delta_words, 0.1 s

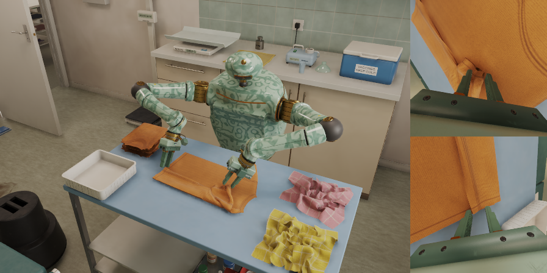R -199 967 1331, -27 87 -41, -48 -49 -72, 30. L 85 967 1190, -50 87 0, 87 50 1, 30. Base. Camera 1001, -1 52 85, 100 2 0

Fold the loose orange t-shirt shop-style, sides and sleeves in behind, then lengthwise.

R right 2 up 7 away 2 L right 4 up 6 near 1 tipaway 0 B500500500
